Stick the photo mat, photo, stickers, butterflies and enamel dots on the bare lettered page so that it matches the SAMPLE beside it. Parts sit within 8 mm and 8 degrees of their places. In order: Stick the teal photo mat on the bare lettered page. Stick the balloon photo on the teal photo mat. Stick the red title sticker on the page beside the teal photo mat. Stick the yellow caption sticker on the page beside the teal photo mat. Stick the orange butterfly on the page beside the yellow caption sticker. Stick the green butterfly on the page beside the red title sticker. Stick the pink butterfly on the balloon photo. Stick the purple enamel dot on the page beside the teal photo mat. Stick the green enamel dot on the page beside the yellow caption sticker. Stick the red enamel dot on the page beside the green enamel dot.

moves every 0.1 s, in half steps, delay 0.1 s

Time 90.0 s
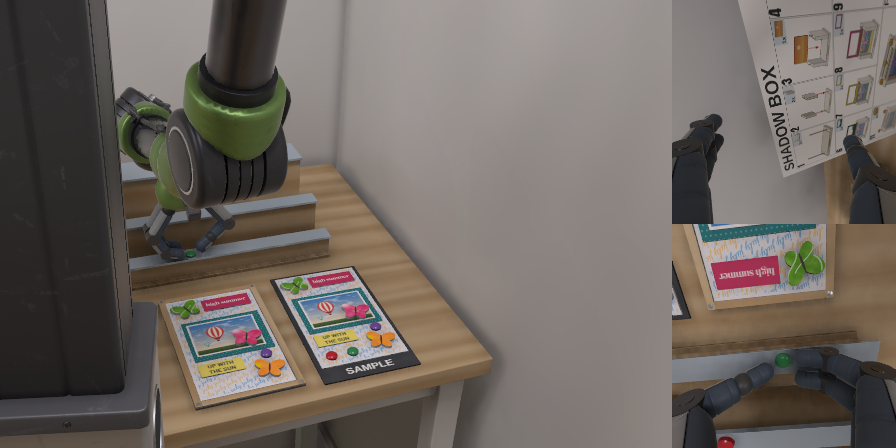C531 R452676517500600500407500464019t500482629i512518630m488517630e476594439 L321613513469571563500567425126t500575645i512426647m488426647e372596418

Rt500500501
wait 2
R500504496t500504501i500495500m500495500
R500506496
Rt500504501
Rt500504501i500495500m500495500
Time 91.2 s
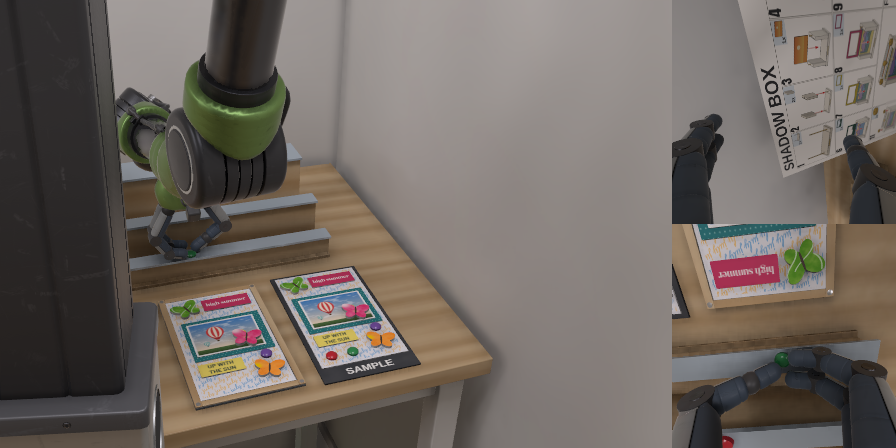C531 R452676517500600500407500464004t500489628i512513631m488507630e476594439 L321613513469571563500567425126t500575645i512426647m488426647e372596418

Rt500503499i500496499m500500499
R502498494
R502488494
R502478494
R502468496i500496498
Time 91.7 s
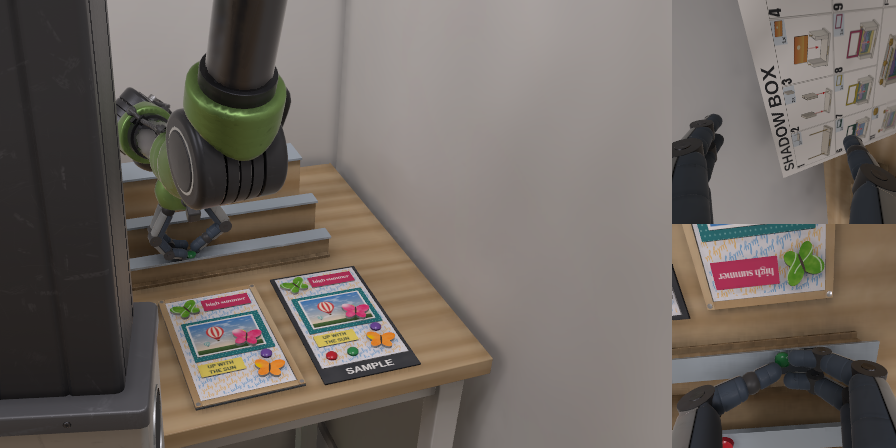C531 R452676517500600500407500464003t500489628i512513631m488506630e476594438 L321613513469571563500566425126t500575645i512426647m488426647e372596418

R500468498
R502476498
hold
R502492500
hold
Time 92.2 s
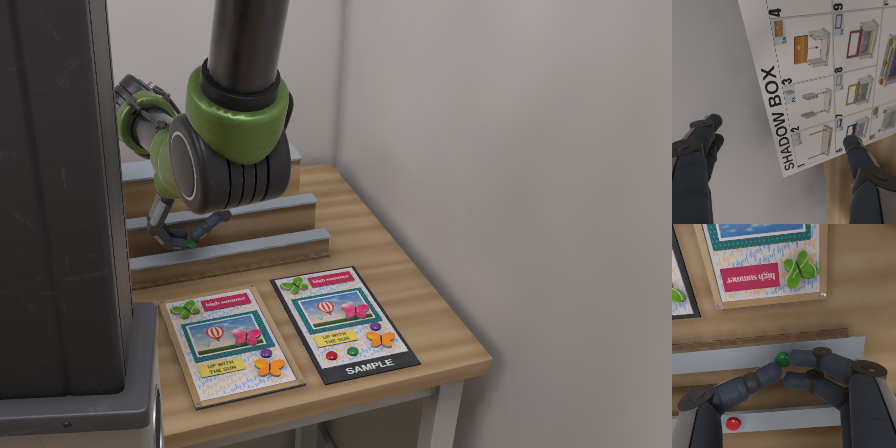C531 R452671517500600500407500464003t500489628i512513631m488506630e477594437 L321613513469571563500567425126t500575645i512426647m488426647e372596418

hold
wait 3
R507500478502500500500
R517500455504500502500
R531502421506500502500
R541504397506500504500
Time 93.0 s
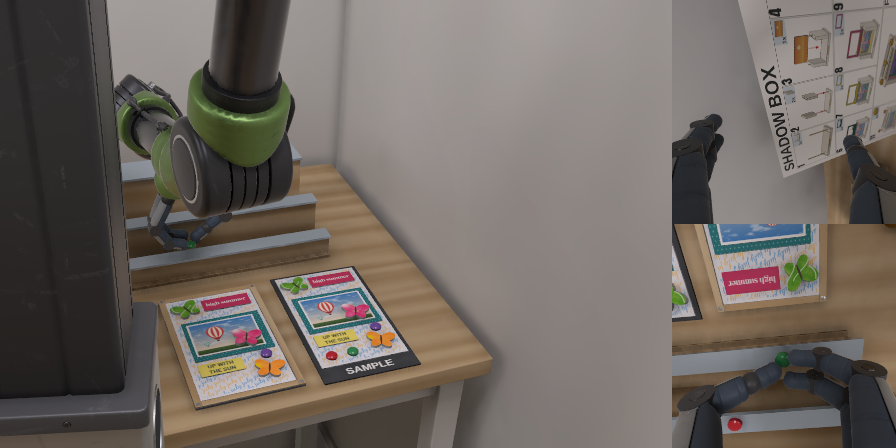C531 R453671515500600501407500464003t500489628i512513631m488506630e478595435 L321613513469571563500566425126t500575645i512426647m488426647e372596418

R548508378508500504500
R552512370508500504500
R552518368508500504500
R554520368508500502500
R552522368508500502500
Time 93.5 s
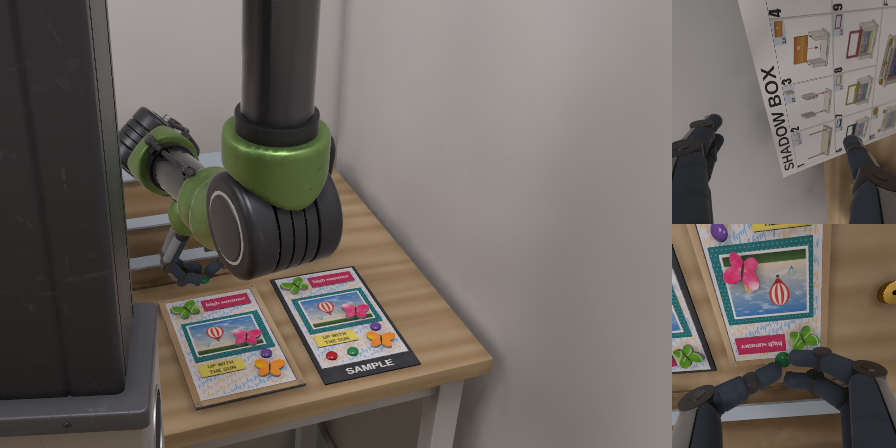C531 R461673493498600506407500464003t500489628i512513631m488506630e491598412 L321613512469571563500567425126t500575645i512426647m488426647e372596418

R552522368508500504500
R554522368508500504500
R552522370506500504500
R546528388506500504500
R537536411
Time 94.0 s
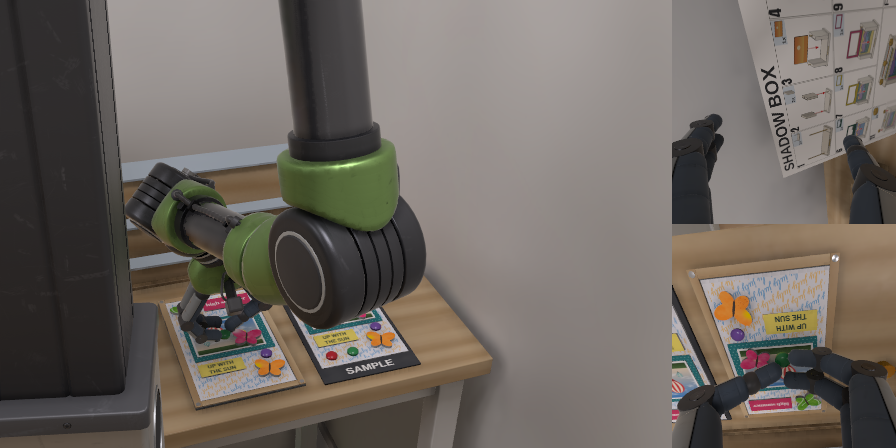C531 R471677469496599511407500464003t500489628i512513631m488506630e508593392 L321613513469571563500567425126t500575645i512426647m488426647e372596418

R524540443
R511538470
R504526488
hold
hold
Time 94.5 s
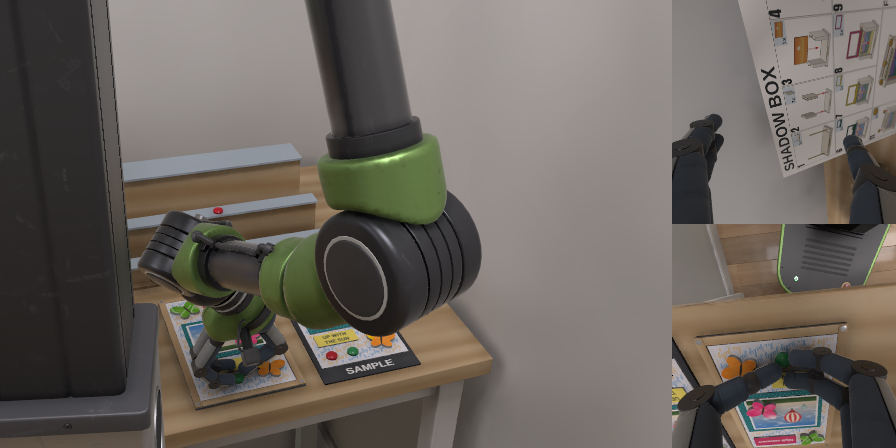C531 R476684457495599513407500464003t500489628i512513631m488506630e515590388 L321613513469571563500566425126t500575645i512426647m488426647e372596419

hold
hold
Rt500501500i500498499
R500496498t500500499i500499500
R500488498t500498500i500502500m500502500
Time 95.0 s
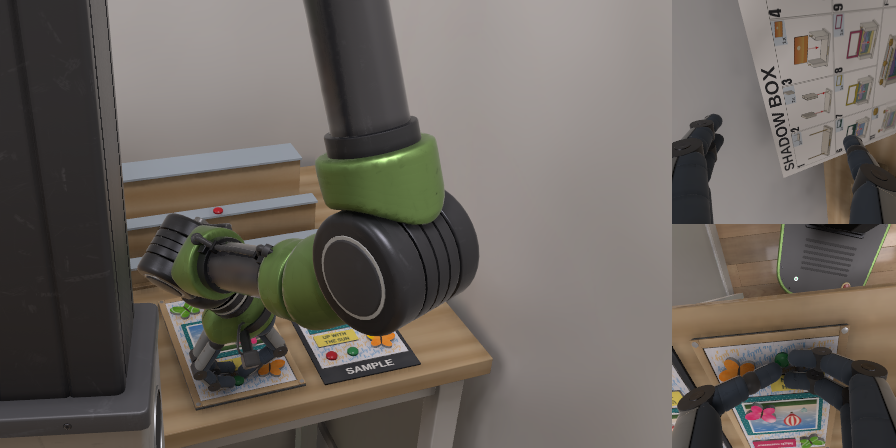C531 R476684457495599513407500464003t500489629i512512631m488506630e515590388 L321613513469571563500567425126t500575645i512426647m488426647e372596419

R500478496t500497500i500503500m500503500
R494478492494498500500t500495500i500506500m500507500
R488486486486498500500t500494501i500504500m500509501
R483494483478498499500m500508501
R481498483474500499500
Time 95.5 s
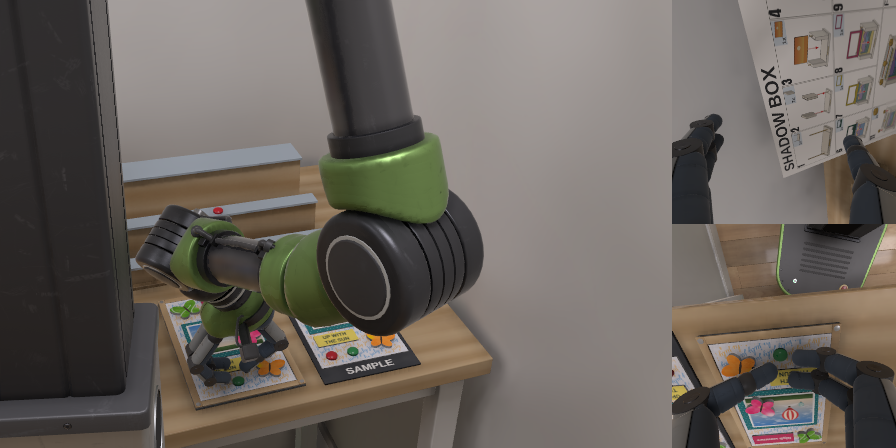C531 R475682456495599510407499463013t500484629i512517631m488512630e516589387 L321613513469571563500567425126t500575645i512426647m488426647e372596419

R486504486
R492512490488500500500
R498518494m500501500
R500518496
R502514496
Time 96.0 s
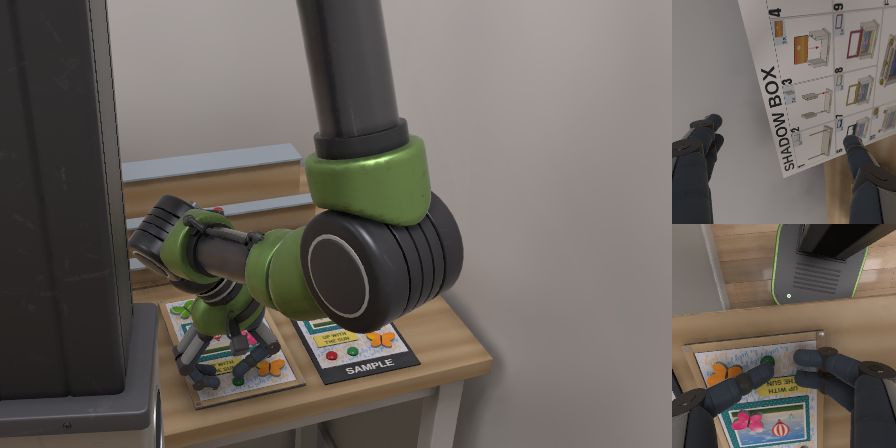C531 R473683454495600499407495463018t500482629i512517631m488517631e513591390 L321613513469571563500566425126t500575645i512426647m488426647e372596419

R500512496t500499501
Rt500498502
hold
Rt500497504
hold
R500506498
R500488502t500497505
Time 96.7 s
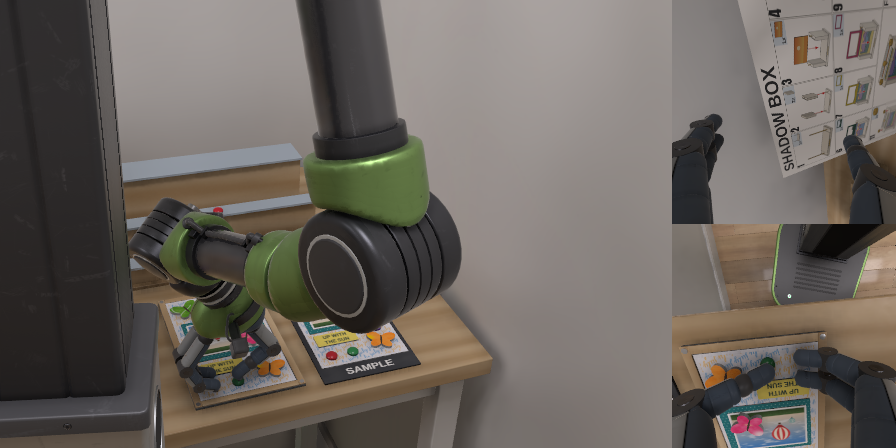C531 R473683454495600499407495463018t500483627i512517631m488518631e512591390 L321613513469571563500567425126t500575645i512426647m488426647e372596419

R498466512t500496505
R494454550500500500500
R489450590t500499500
R484456625t500501498
R483460641502500498500t500502498
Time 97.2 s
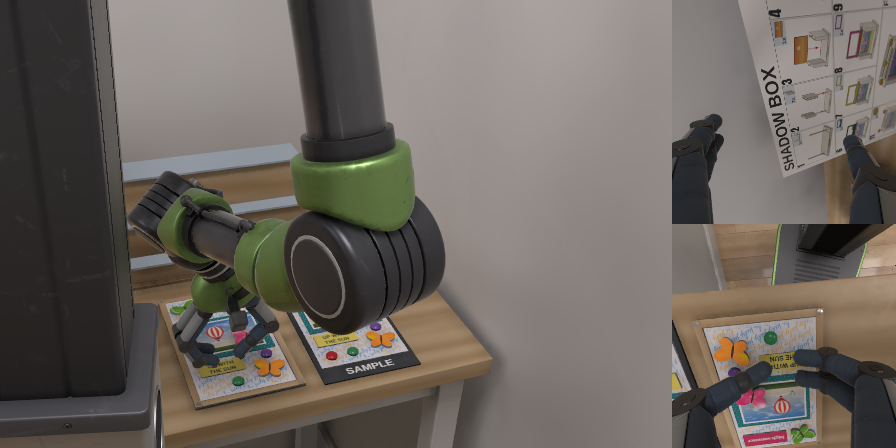C531 R472677462495600498407495463021t500479632i512517631m488518631e509592391 L321613513469571563500567425126t500575645i512426647m488426647e372596419

R481462647502500496500t500502498
R481460649502498496500t500501499
R483460649502498496500
R483460647
R481460647502500496500
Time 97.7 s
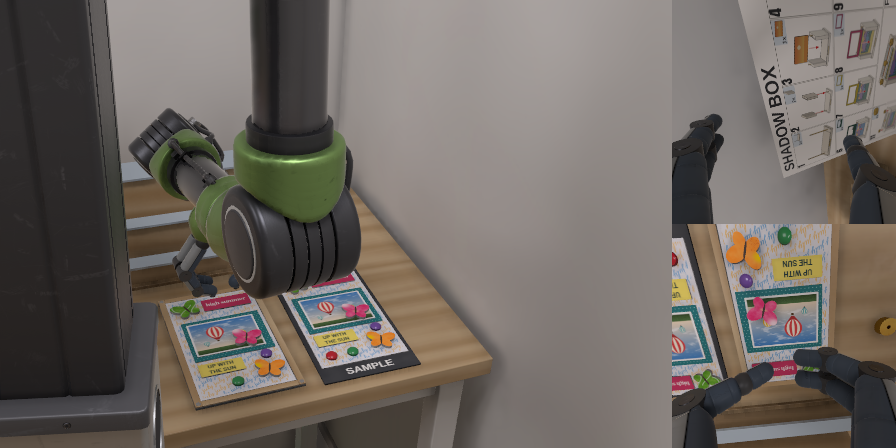C531 R468670490497600499407497463019t500481630i512517631m488518631e494597407 L321613513469571563500566425126t500575645i512426647m488426647e372596418

R481460649
R481462649502500496500
R481462647
R483468639
R484478625502498498500
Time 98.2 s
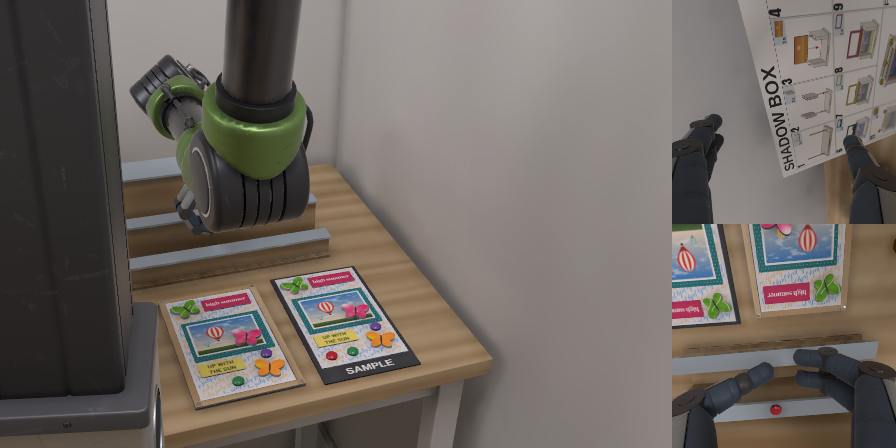C531 R464663519499600499407499462019t500481630i512517631m488518631e482596431 L321613513469571563500566425126t500575645i512426647m488426647e372596418

R487496594
R490512564
R495516532502500500500
hold
R500504502
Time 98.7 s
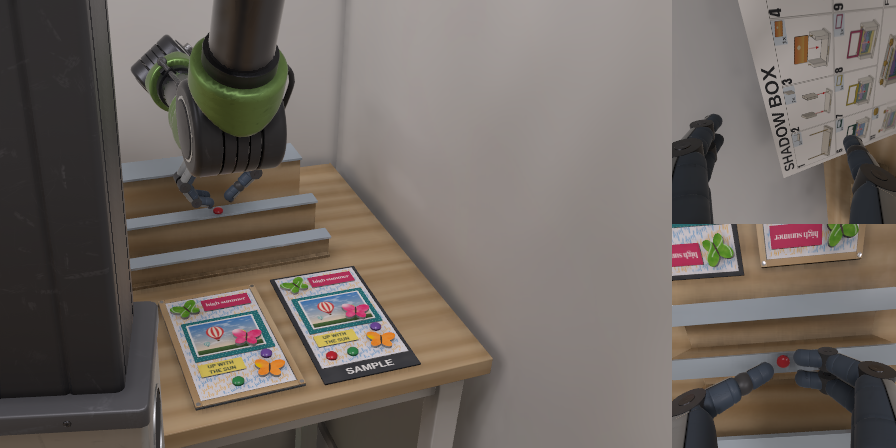C531 R461663535500600499408500462019t500481630i512517631m488518631e476591448 L321613513469571563500566425126t500575645i512426647m488426647e372596418

hold
hold
hold
R498510504500502500500
R496520510
R494526514
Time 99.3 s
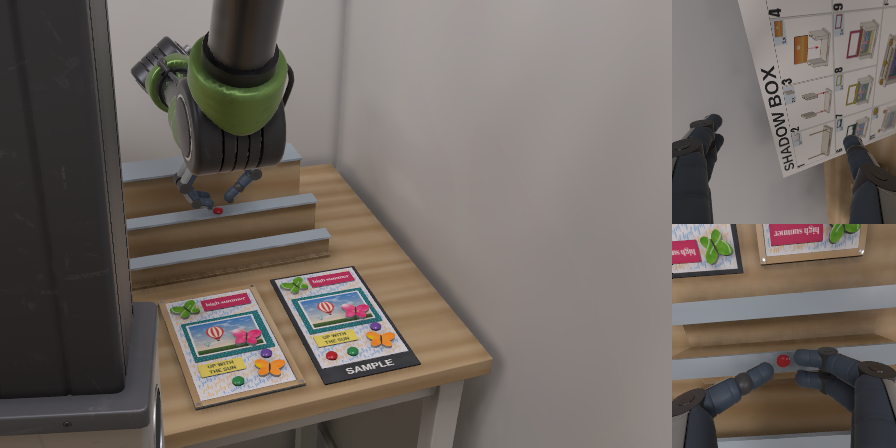C531 R461664535500600500407500462019t500481630i512517631m488518631e476590449 L321613513469571563500567425126t500575645i512426647m488426647e372596418

R494526514502502500500
R496520510
R498512506
hold
R502504498
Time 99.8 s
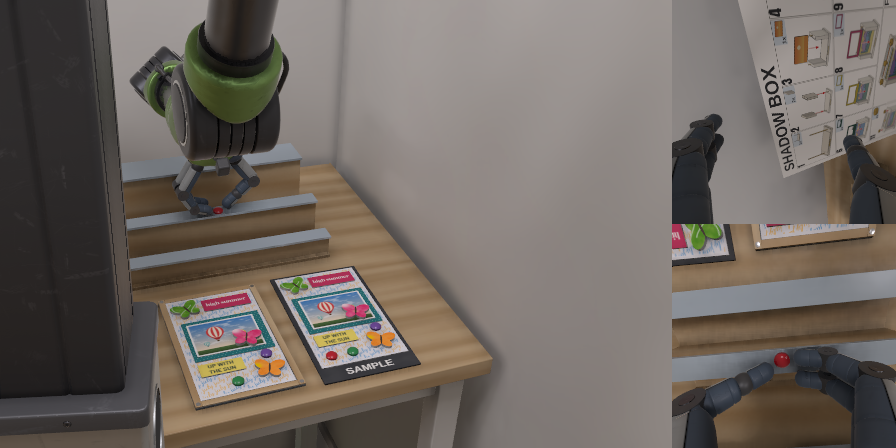C531 R460668538500600500407500463018t500482629i512517631m488518631e474588453 L321613513469571563500566425126t500575645i512426647m488426647e372596418

hold
hold
R502504496t500503501i500496500m500496500
R502506494t500504501i500495500m500495500
Ri500495500m500495500
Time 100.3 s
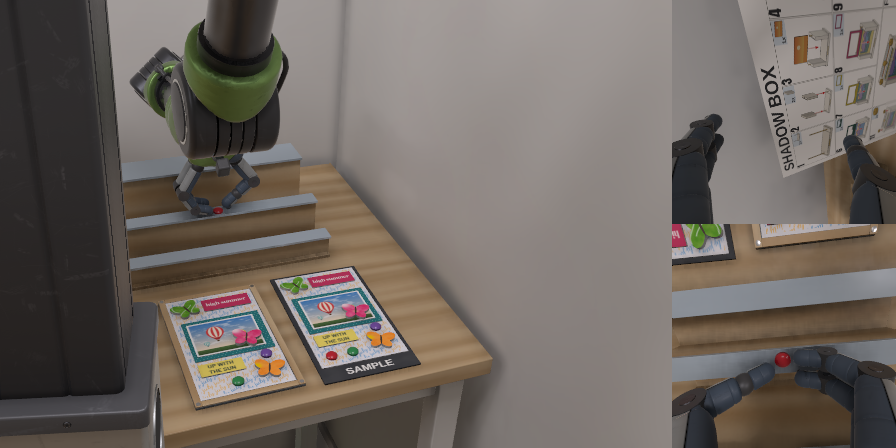C531 R460669538500600501407500463015t500483629i512516631m488516631e474588454 L321613513469571563500567425126t500575645i512426647m488426647e372596418

Rt500504501i500495500m500495500
Rt500504501i500495500m500495500
Rt500504501i500499500m500495500
Rt500499501m500495500
Rm500495500
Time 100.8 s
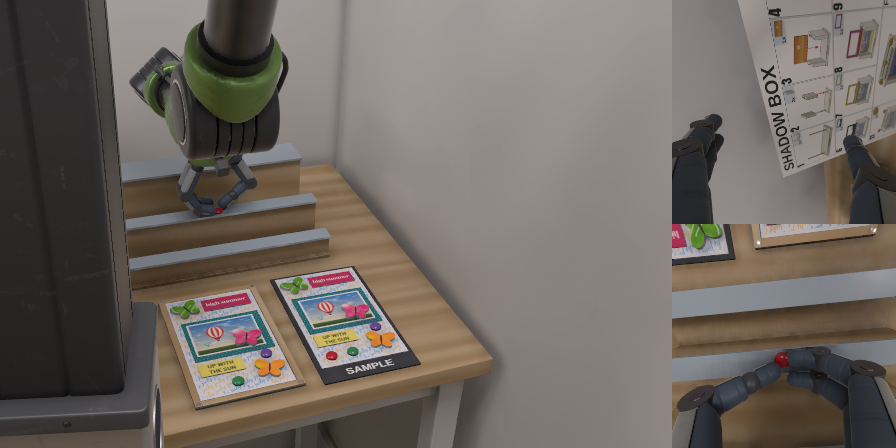C531 R460669538500600501407500463005t500489629i512512631m488509631e474588453 L321613513469571563500567425126t500575645i512426647m488426647e372596418

Rt500501500i500497499m500500499
R502504494t500503499i500496498m500499498
R502496494
R502488494
R502476496
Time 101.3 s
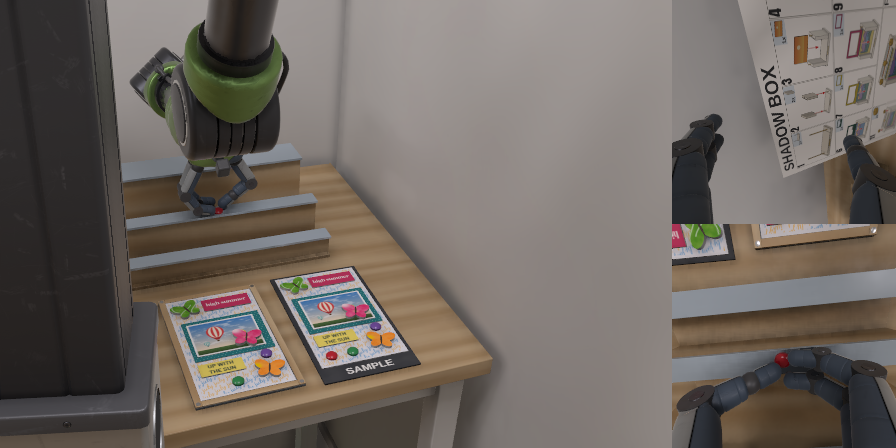C531 R460669537500600501407500463003t500489629i512512631m488506629e474588453 L321613513469571563500566425126t500575645i512426647m488426647e372596418

R502466498
R502468498
R502476498
R502486498
hold
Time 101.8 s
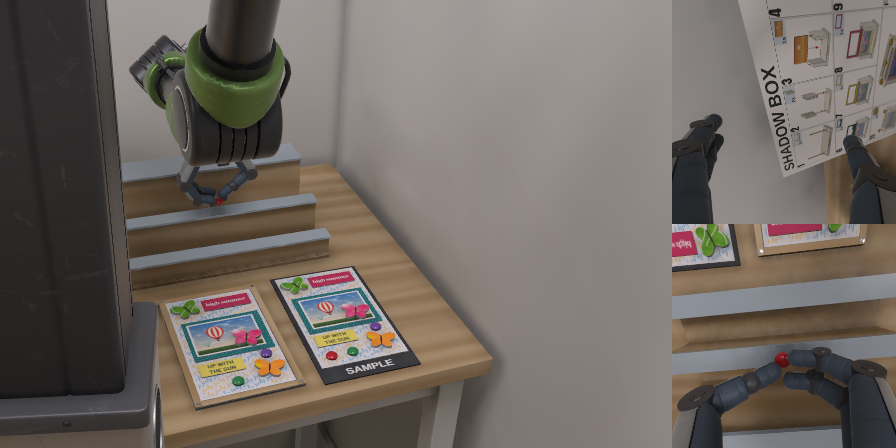C531 R460664537500600501407500463003t500489629i512512631m488506629e475589452 L321613513469571563500567425126t500575645i512426647m488426647e372596418

hold
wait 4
R502496496
hold
hold
hold
